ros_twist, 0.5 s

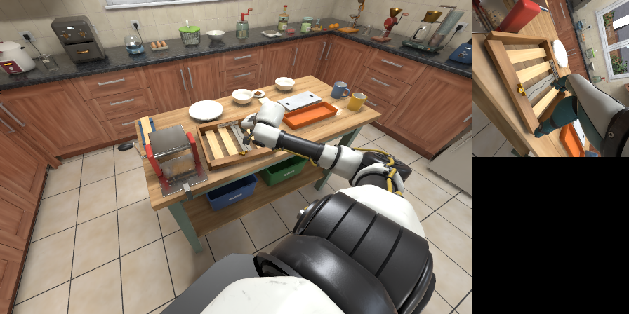R 434 -493 149, 2 -37 -93, 100 5 0, 96, tips 15 -12 123, 21 106 124, 4 106 125, -13 107 122, -28 104 102. Base. Head -41 48. Camera 50 -58 655, 51 -44 -74, -66 -75 0

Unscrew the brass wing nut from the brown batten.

twist: {linear: {x: 0.040, y: 0.037, z: -0.027}, angular: {x: 0.05, y: 0.03, z: 0.43}}
gripper: {position: 0.096}
thumb: {thumb_x: 0.000, thumb_y: 0.000, thumb_z: 0.000}
index: {index_x: 0.000, index_y: 0.000, index_z: 0.000}
middle: {middle_x: 0.000, middle_y: 0.000, middle_z: 0.000}
ring: {ring_x: 0.000, ring_y: 0.000, ring_z: 0.000}
little: {little_x: 0.000, little_y: 0.000, little_z: 0.000}
cmd_vel: {linear: {x: 0.000, y: 0.000}, angular: {z: 0.000}}
head: {pan: 0.00, tilt: 0.00}
